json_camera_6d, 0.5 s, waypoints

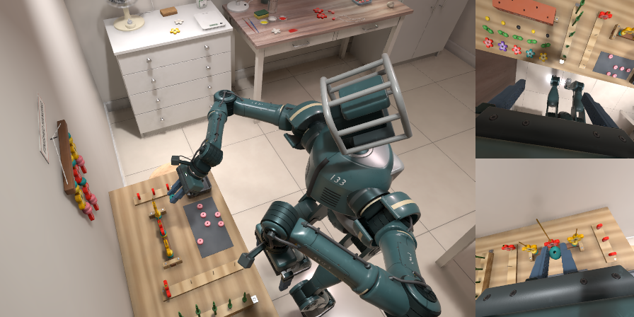R -220 128 1143, -65 67 36, -39 -70 60, 22. L 83 258 828, 0 65 76, -41 -69 59, 110. Base. Camera 1165, 0 -65 -76
{"right": {"position": [-0.220, 0.128, 1.143], "rotation": [-0.652, -0.256, -0.713, -0.387, -0.697, 0.604], "gripper": 0.022}, "left": {"position": [0.083, 0.258, 0.828], "rotation": [-0.914, 0.307, -0.265, -0.406, -0.694, 0.594], "gripper": 0.110}, "base": [0.000, 0.000, 0.000]}

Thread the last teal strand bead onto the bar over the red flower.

{"right": {"position": [-0.259, 0.132, 1.085], "rotation": [-0.650, -0.259, -0.715, -0.387, -0.697, 0.604], "gripper": 0.016}, "left": {"position": [0.083, 0.259, 0.828], "rotation": [-0.914, 0.308, -0.265, -0.406, -0.695, 0.594], "gripper": 0.110}, "base": [0.000, 0.000, 0.000]}
